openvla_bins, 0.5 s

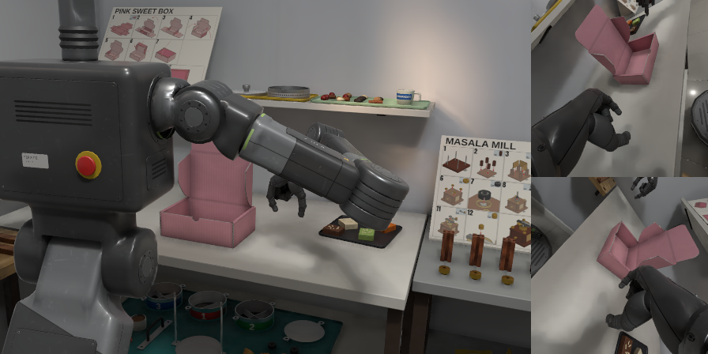R 56 81 1323, 11 88 46, -86 -15 49, 38, tips 15 10 125, 15 83 125, 7 44 74, -10 40 66, -21 39 60. L -450 8 1438, -2 96 27, -92 9 -38, 22, tips 15 -21 124, 15 -73 125, 6 -43 74, -10 -40 66, -21 -39 60. Base. Camera 536, 2 -97 -26

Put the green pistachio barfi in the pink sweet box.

128 128 128 128 128 128 102 128 128 128 128 128 128 128 128 128 128 128 128 128 128 128 128 128 128 128 128 128 58 128 128 128 128 128 128 128 128 128 128 128 128 128 128 128 135 128 143
